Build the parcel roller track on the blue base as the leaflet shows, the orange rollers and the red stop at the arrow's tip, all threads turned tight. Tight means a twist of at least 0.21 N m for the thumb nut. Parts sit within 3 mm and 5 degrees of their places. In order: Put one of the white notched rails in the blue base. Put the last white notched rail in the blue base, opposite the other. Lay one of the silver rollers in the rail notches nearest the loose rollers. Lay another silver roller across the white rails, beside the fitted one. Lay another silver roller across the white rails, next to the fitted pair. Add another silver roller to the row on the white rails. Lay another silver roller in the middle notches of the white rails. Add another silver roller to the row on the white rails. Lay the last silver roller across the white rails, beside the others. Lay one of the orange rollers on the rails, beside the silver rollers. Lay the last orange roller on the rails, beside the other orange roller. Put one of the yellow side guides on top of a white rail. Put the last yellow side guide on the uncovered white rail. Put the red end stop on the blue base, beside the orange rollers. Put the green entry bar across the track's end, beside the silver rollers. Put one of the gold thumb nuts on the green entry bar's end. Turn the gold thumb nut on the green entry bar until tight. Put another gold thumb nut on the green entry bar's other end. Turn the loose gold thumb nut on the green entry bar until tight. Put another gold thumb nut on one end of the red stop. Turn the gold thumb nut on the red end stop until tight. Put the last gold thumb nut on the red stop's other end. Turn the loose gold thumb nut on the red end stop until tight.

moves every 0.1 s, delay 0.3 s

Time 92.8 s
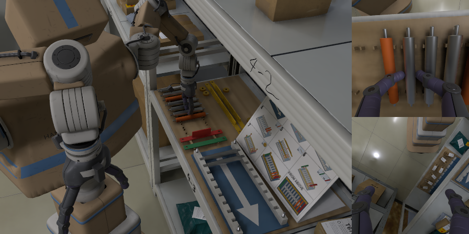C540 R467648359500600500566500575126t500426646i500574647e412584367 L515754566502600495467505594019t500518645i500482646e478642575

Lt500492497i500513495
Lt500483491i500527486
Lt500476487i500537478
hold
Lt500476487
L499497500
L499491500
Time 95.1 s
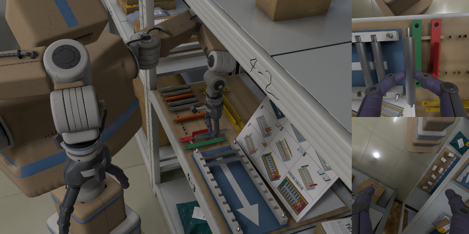C540 R467648359500600500566500575126t500426646i500574647e412584367 L540739508500600498467502594013t500514645i500485646e531647553

L514503462
L509508472
L506512481
L503511490
L500507496
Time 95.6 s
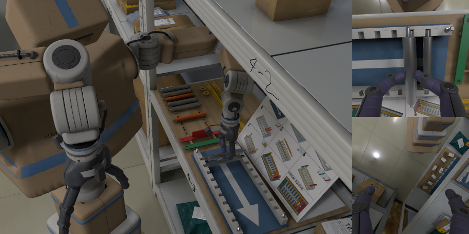C540 R467648359500600500566500575126t500426646i500574647e412584367 L549741484500600500467500594013t500514645i500485646e545651531

L499503500
hold
hold
L498498500
Lt500478489i500534481
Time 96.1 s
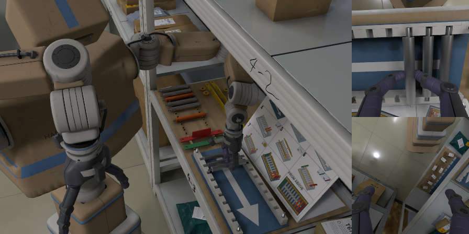C540 R467648359500600500566500575126t500426646i500574647e412584367 L551746480500600499467501594013t500514645i500485646e546653528

L498499500501499500500t500479490i500532483
L498500500t500481490i500530484
L498501500t500482491i500529485
L498501500t500482492i500528486
L498502500t500483492
L499502500i500527487
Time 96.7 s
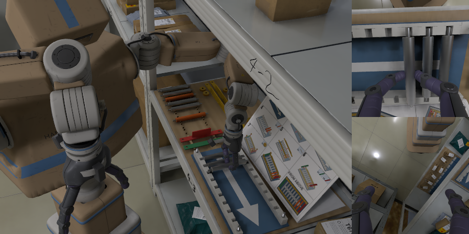C540 R467648359500600500566500575126t500426646i500574647e412584367 L551746480500600500466500594013t500514645i500485646e546654527

L499503500
L499503500i500526487
L499503500
L499502500t500484492
hold
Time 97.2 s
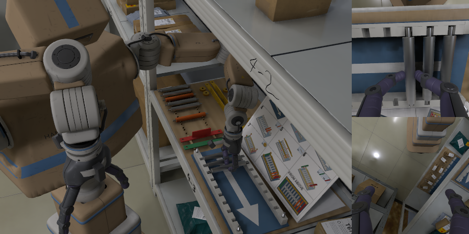C540 R467648359500600500566500575126t500426646i500574647e412584367 L551749480500600500466500594013t500514645i500485646e546655527

L498499500
hold
hold
Lt500487495i500520492
Lt500496499i500507498
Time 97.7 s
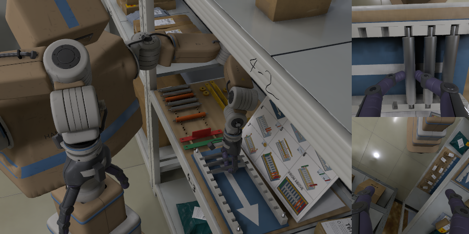C540 R467648359500600500566500575126t500426646i500574647e412584367 L551750480500600500466500594013t500514645i500485646e546655526

Lt500501500i500499500
Lt500502500i500498500
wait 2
L499497501
L498490501
L497482504t500501500
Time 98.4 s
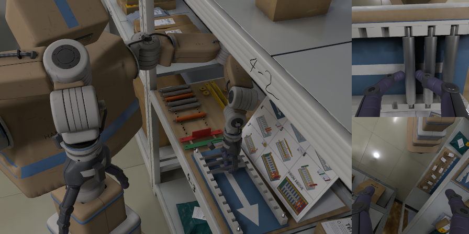C540 R467648359500600500566500575126t500426646i500574647e412584367 L551750480500600500466500594018t500516645i500482646e546655526

L493476514t500501500
L488476526t500502500
L483485541i500499500
L478494553
L475499559
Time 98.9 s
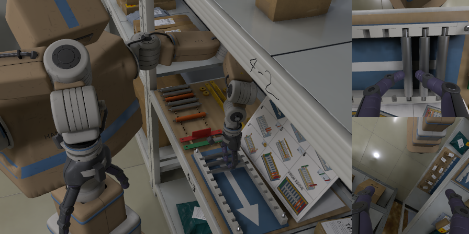C540 R467648359500600500566500575126t500426646i500574647e412584367 L550744483500600500466500594019t500517645i500482646e545653531

L476500558
L476501558e453487545
L475501558e447487542
L475501560t500501501e442486536
L475501559e442485528
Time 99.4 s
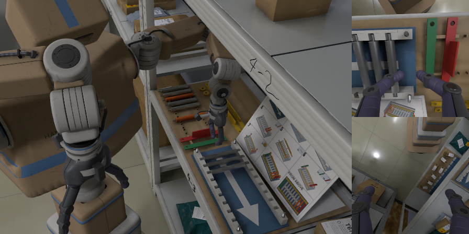C540 R467648359500600500566500575126t500426646i500574647e412584367 L539741509500600500466500594021t500519645i500481646e528647555

L475502559e443485521
L476502558e445486515
L476502558e451488509
L477501555e457490505
L479501548e467494502
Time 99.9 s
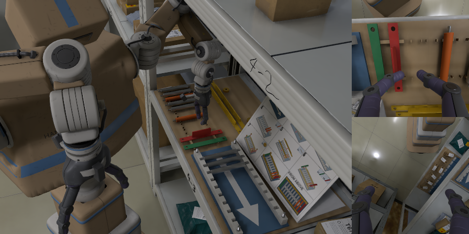C540 R467648359500600500566500575126t500426646i500574647e412584367 L525742543500600500466500594022t500520646i500481646e492638573

L482501540
L486500532
L489499525
L492499518
L495499511
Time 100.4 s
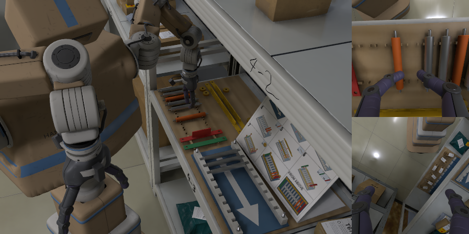C540 R467648359500600500566500575126t500426646i500574647e412584367 L514744568500600500466500594022t500520646i500481646e476634574

L497499505
hold
hold
L499498499500501500500
hold
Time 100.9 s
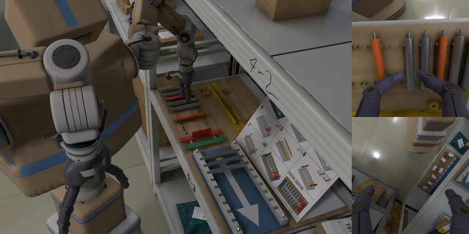C540 R467648359500600500566500575126t500426646i500574647e412584367 L512744575500600500466500594022t500520646i500481646e474634574

hold
L499503500
L499508500
L499513500
L500517500
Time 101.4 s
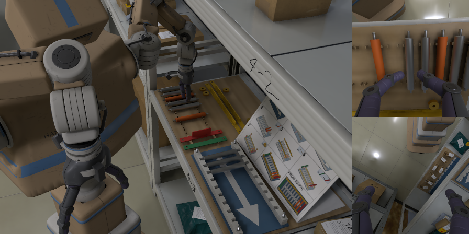C540 R467648359500600500566500575126t500426646i500574647e412584367 L512744575500600500467500594022t500520646i500481646e475634574

L499517500
L499513500
L499509499
L498504500
Lt500501500
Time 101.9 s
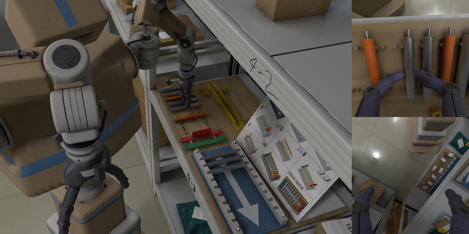C540 R467648359500600500566500575126t500426646i500574647e412584367 L512752575500600500467500594022t500520646i500481646e477640575

hold
Lt500503500
L499500500t500503501
Lt500498501i500504500
hold
Lt500496500i500505500
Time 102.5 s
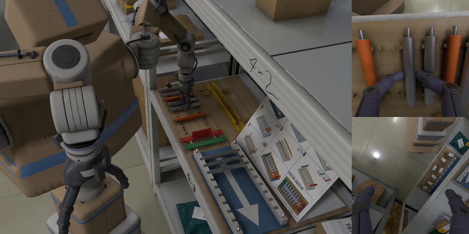C540 R467648359500600500566500575126t500426646i500574647e412584367 L512754575500600500467500594020t500518645i500481646e478641575

Lt500496498i500507497
Lt500486493i500522490
Lt500477488i500534481
Lt500476487i500536479
Lt500476488i500536479
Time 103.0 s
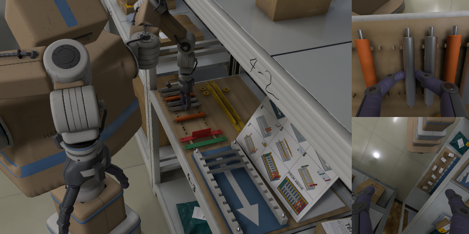C540 R467648359500600500566500575126t500426646i500574647e412584367 L512755575500600500467500594015t500515645i500484646e478641575

L498497500
L499491500
L500484498e496492499
Re501500501 L503477489e496489499
L506475478
L513480463
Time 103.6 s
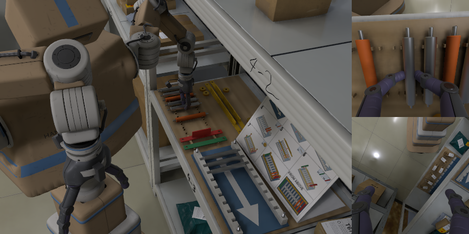C540 R467648359500600500566500575126t500426646i500574647e412584367 L512753575500600500467500594013t500514645i500484646e477639575

L519489449
L522492443
L522492440e546510494
L521492441e550513490
L522492440e556515484
